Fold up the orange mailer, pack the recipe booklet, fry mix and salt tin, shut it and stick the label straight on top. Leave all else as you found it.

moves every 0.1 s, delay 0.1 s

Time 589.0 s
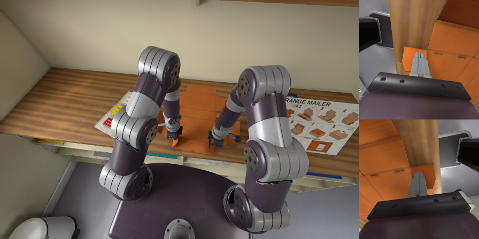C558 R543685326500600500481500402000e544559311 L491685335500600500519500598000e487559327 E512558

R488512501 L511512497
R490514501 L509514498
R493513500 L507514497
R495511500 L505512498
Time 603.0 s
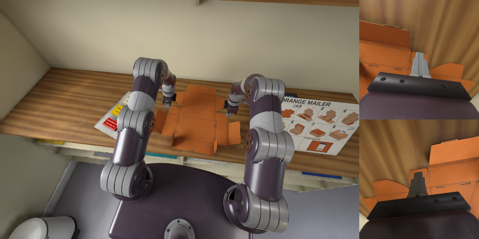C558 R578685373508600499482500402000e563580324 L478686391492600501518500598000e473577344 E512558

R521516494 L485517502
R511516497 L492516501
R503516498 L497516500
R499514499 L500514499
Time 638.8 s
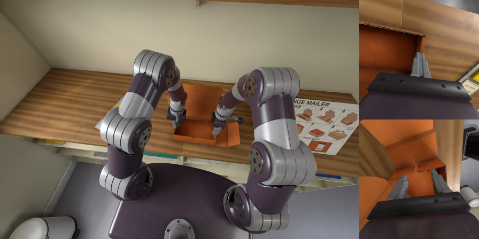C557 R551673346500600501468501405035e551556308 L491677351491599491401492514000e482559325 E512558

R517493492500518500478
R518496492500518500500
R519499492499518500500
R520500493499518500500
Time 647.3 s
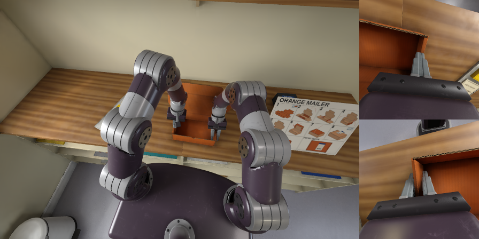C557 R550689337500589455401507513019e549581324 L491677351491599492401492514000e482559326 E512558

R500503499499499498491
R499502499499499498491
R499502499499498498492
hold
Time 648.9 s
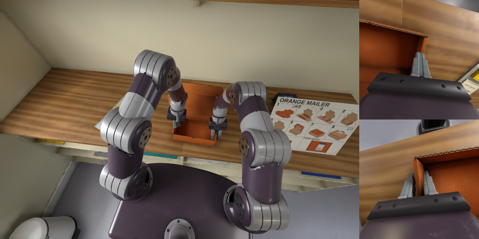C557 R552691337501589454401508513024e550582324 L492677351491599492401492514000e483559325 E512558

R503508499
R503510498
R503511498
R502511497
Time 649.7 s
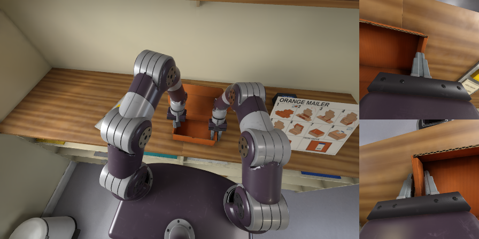C557 R551692337502591458401507512028e550582324 L492677351491599492401492514000e483559326 E512558

R495476497506501502500
R496464499513501501500
R498467503514501499500
R500475509513500497500
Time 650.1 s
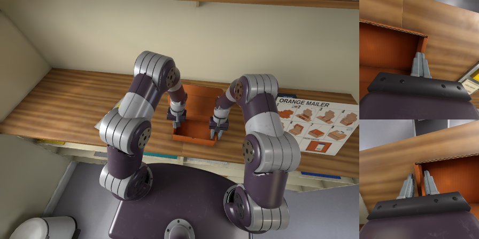C557 R549681337501596473401505515028e549567317 L491678351491599492401492514000e482560325 E512558

R501479512512499496500
R500481511511500496500
R500488506507500498500
R500496502502500499472
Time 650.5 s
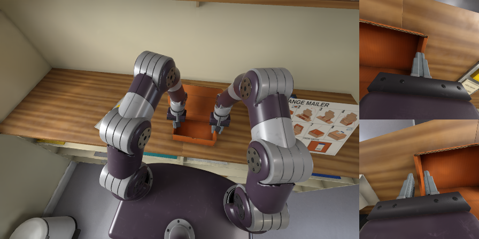C557 R550674342506599489401507515028e548559310 L491678351491599491401492514000e483560325 E512558

R500503500
R500508500
R500510500
R500510499
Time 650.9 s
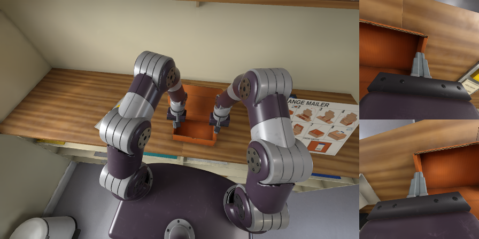C557 R550677342506599489401508515000e547561312 L491678351491599491401492514000e482560325 E512558

R499509499
R499510499
R499512499
R499512499
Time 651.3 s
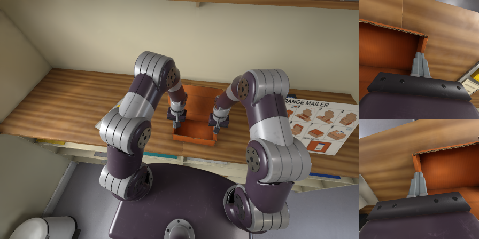C557 R550677343507599490401508515000e547561313 L492678352491599492401492514000e483560326 E512558

R499512499
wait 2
R499511499
R500508499
R501505499
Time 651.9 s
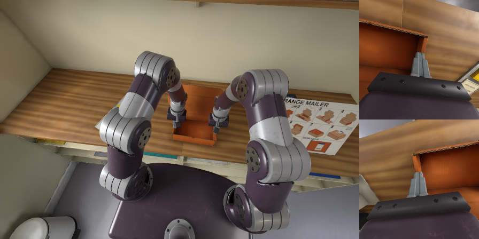C557 R550677343507599490402508515000e547561313 L492678352491599492401492514000e483560326 E512558

hold
hold
R500496499499495501500 L499498498499508499500
R498488499500490501500 L499492499499516499500
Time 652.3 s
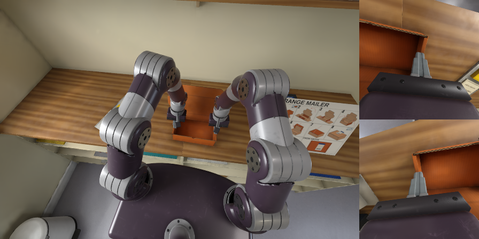C557 R550677342506599490401508514000e547561312 L491678351491599492402492516000e482559325 E512558

R493486499501489501500 L497488501500519499500
R488489498501489500500 L493488500500519499500
R484493498501489500500 L490491502500518499500
R483496498501490501500 L488494503500518499500
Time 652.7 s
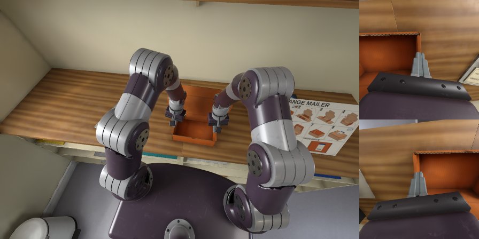C558 R546672342507599492400507497000e544557308 L489673351491599494410494543000e480556322 E512558

R481498499500490501500 L487496505501518500500
R480499499500489500500 L487497506501518500500
R480499498501489500500 L486498505500518499500
R480499498501490501500 L485498504500518499500
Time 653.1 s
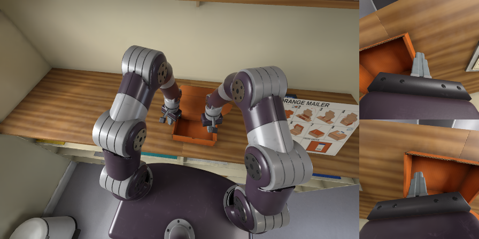C558 R537671341508599494402507481000e539556306 L484672354491600497425495566000e476554322 E512558

R479499498501490501500 L484499505501518500500
R479500498501489501500 L485499506501519500500
R479500499501489501500 L485499505501518499500
R480499499501490501500 L485498505501518499500
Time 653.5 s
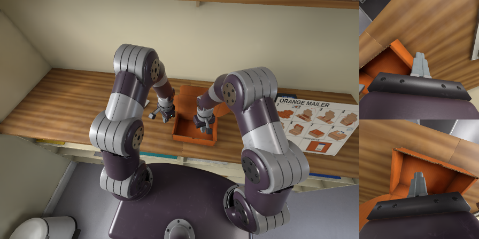C558 R528671341508600496407506465000e533557305 L477671356493600500447496585000e471553323 E512558

R480499498501490501500 L485498505501518500500
R479499498501489501500 L485499505501518500500
R479499498501489501500 L485499505500518500500
R480499498501490501500 L485499505500518500500
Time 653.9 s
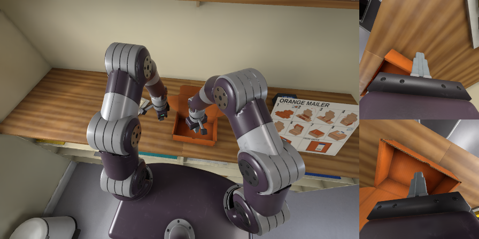C558 R519671341508600499414506450000e528557304 L470671359495600503473496596000e467553324 E512558

R480499499501490501500 L485498505501518499500
R479499499501489501500 L485498505501518499500
R479499498501489501500 L485498505501518500500
R480499498501490501500 L485499505501519500500
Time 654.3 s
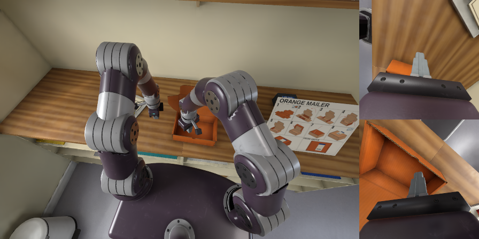C558 R510671341507600502423506437000e523558302 L463671362498600505501495600000e462553324 E512558

R480499498501490501500 L486499505500519499500
R480499498501489501500 L486498505500518499500
R480499498501489501500 L485498505501518500500
R480499498501489501500 L485498504501518500500
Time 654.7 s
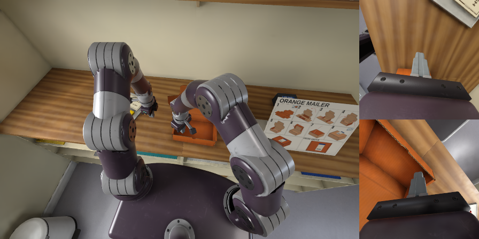C558 R500671341506600504434507425000e519559301 L457670365501600505529495596000e456553325 E512558

R480499498501490501500 L486498504501518499500
R481499498501491501500 L487498504501517499500
R489499499501494500500 L492499502500511500500
hold
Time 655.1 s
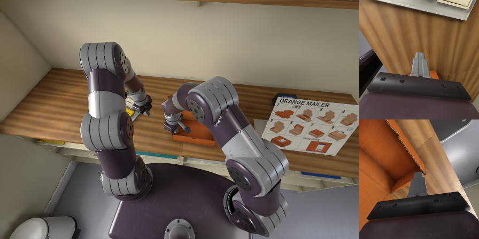C558 R492670340505600506446507416000e515560300 L451670367504600506552493585000e452554326 E512558

R501500498
hold
hold
hold
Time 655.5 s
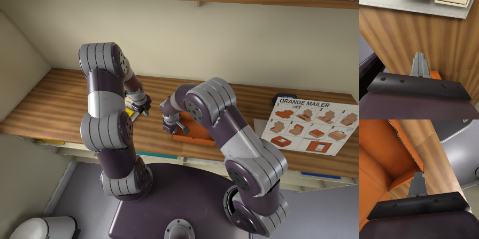C558 R491671340505600506447508416000e515560300 L450670367504600506554493584000e452554326 E512558

hold
L501499498
R501499499
hold
hold
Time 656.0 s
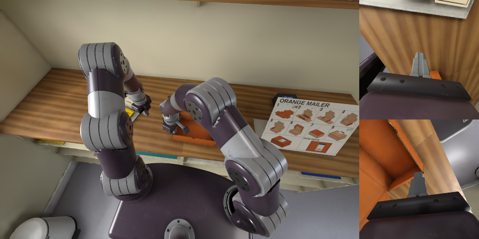C558 R491671340505600506447508416000e515560300 L450670367504600506554493584000e452554326 E512558

B500503501
B501512502
B503524505
L497500500 B504536508
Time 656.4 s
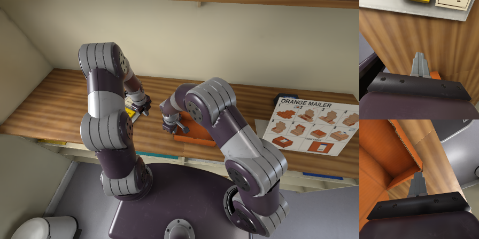C557 R490670341504600506446508416000e513560301 L449670367503600506554494584000e450554327 E512558

B505546509
B505553510
B505557512
B506557512
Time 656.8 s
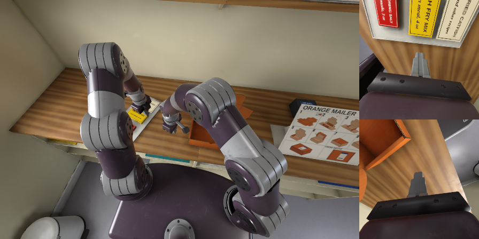C558 R491671340505600506447508416000e515560300 L450670367504600505554493584000e452554325 E512558

B506554511
B505548510
B504540508
B503530506
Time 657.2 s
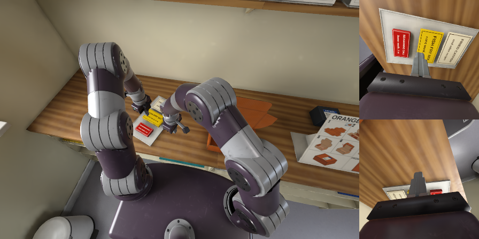C558 R492671340505600506447508416000e517560299 L451670366504600505554493584000e454554325 E512558

B501517504
hold
hold
hold
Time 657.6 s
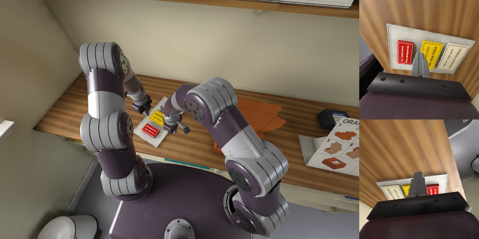C558 R492670340505600506446508416000e516560300 L451670366504600506554493584000e453554326 E512558

hold
hold
hold
hold
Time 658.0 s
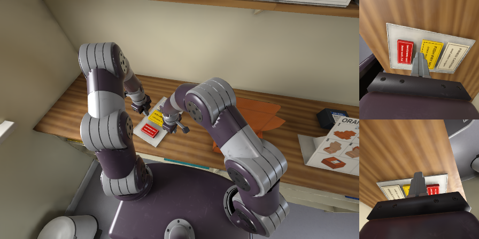C558 R492671340505600506447508416000e515560300 L451670367504600505553493584000e453554326 E512558

hold
hold
hold
R501499522502500499500 L501499521
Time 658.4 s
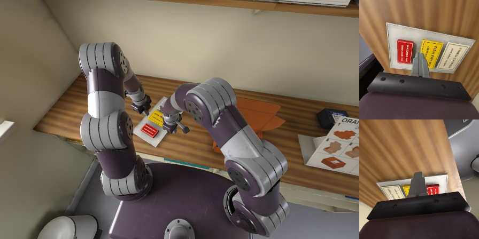C558 R491671340505600506446508416000e515560300 L450670367504600506554493584000e452554326 E512558

R502498544503500498500 L503499544
R503499553504500498500 L504500552
R504500553504499498500 L505501551
R507503550505499498500 L509503549
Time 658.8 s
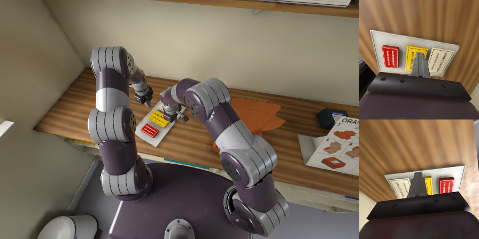C558 R493671361508599510447513416000e515569309 L452671387504600505554494584000e453564335 E512558

R512507548506500498500 L513507546
R517512543505500498500 L517512541502499500500
R520514535504500498500 L519515534
R514509520504500499500 L513510519
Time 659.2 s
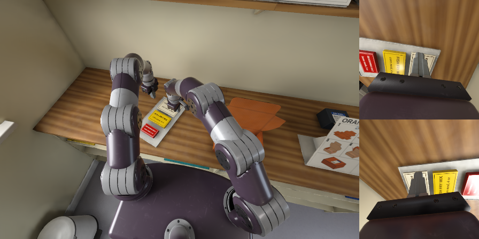C558 R499676380511598515448519417000e518582318 L458676406504600505553494585000e457580345 E512558

hold
R500498499
hold
R502501500500500500500 L501501499
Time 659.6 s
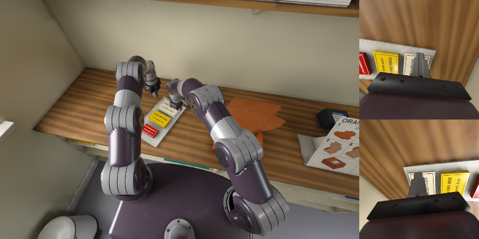C558 R500676382511598518448521417000e518583319 L459677408504600506553493585000e458581346 E512558

R505511503498500501500 L503511502
R508520505497500503500 L505521504500501500500
R507522504497500503500 L505523503
R504520502497500502500 L503520500
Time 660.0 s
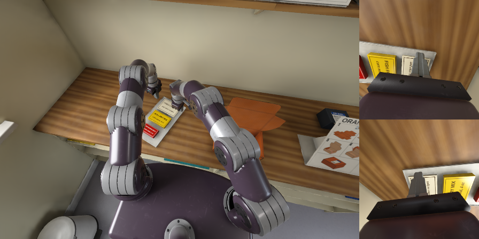C558 R502684384509599513447516417000e520589322 L461685409504600506554493584000e458588348 E512558

R501519500 L503518498
R498518500500501501500 L504517497
R498515500 L503514497
R500511500 L502511498
